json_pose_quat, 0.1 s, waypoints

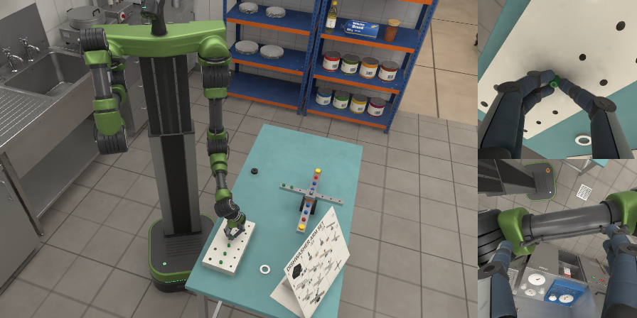R 253 -203 1658, 0 0 -100, 100 0 0, 126, tips 0 -75 146, 12 74 147, -12 74 147. L 460 260 904, 2 -11 -99, -18 98 -11, 4, tips 0 10 144, 12 -12 146, -12 -11 146. Base. Camera 1565 55 2451, -72 14 -68, 16 99 3
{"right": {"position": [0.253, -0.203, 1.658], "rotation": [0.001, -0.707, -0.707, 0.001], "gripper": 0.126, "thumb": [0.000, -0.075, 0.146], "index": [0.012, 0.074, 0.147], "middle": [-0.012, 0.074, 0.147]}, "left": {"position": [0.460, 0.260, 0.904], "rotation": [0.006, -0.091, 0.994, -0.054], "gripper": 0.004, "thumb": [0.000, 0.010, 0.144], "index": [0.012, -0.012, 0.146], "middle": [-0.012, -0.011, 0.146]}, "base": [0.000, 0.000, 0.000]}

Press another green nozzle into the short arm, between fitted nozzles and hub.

{"right": {"rotation": [0.000, -0.707, -0.707, 0.001]}, "left": {"position": [0.460, 0.260, 0.909], "rotation": [0.003, -0.091, 0.994, -0.052], "gripper": 0.000, "thumb": [0.000, -0.006, 0.136], "index": [0.012, 0.003, 0.140], "middle": [-0.012, 0.002, 0.140]}}
